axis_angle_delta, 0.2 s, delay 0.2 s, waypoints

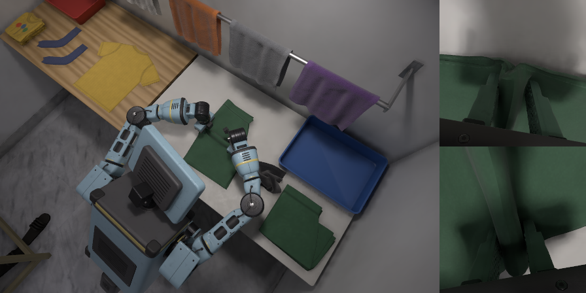R 625 -101 17, 0 1 -100, 100 2 0, 25. L 625 108 18, 0 0 -100, 100 1 0, 31. Base. Camera 264 -347 1267, 25 25 -94, 62 -78 -5

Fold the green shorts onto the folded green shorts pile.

right position: 0.0 -0.1 -0.3; rotation: -0.40 0.03 0.91 0.5; gripper: 2.8
left position: 0.1 0.0 -0.1; rotation: -0.11 0.05 -0.99 0.4; gripper: 2.6
base: 0.0 0.0 0.0
